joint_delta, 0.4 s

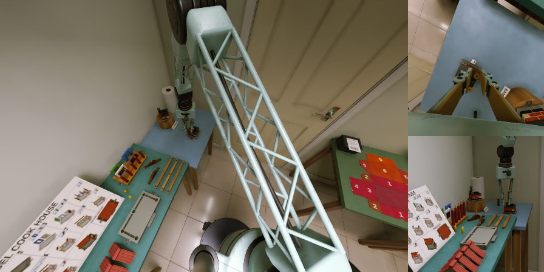R joints -44 61 95 0 25 25, 623 576 87, 0 0 -100, -33 95 0, 26. Torso joints 255. Camera 47 235 944, 53 20 -82, 35 -94 0

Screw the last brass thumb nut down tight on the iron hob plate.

R503511463500528497499
